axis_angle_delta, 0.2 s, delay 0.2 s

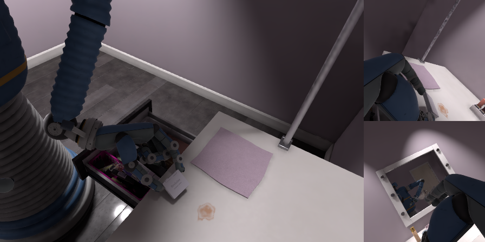R 671 -191 391, 77 58 -25, 63 -66 40, 154, tips 26 -17 196, 37 167 199, 7 168 200, -22 168 194. L 794 149 205, 87 -16 -46, -21 -97 -7, 32, tips 26 -35 198, 27 -116 199, 11 -71 101, -18 -68 90. Camera 1010 -148 775, -37 61 -70, 83 56 5

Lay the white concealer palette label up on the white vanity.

right position: 0.0 0.0 0.0; rotation: -0.07 -0.86 0.50 0.2
left position: 1.3 0.0 -2.5; rotation: -0.61 -0.43 0.66 9.7; gripper: 1.7; thumb: 0.1 -1.0 -0.2; index: 0.1 1.0 -0.2; middle: 0.0 0.0 0.0; ring: 0.0 0.1 0.0
